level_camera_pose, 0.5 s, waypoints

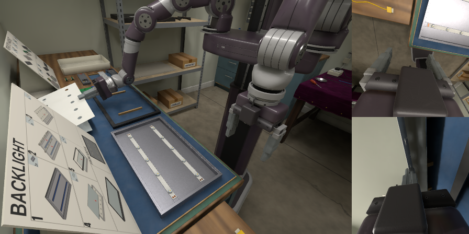R -401 397 694, -79 26 -56, 21 97 15, 1. L 195 294 327, 1 100 -1, -59 2 81, 94. Base. Camera 1306, 3 57 82, 100 -5 0
R400599424421526444521597515001 L549574332501600499441502581094 B500500500

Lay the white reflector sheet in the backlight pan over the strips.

R400593424421525444520597515000
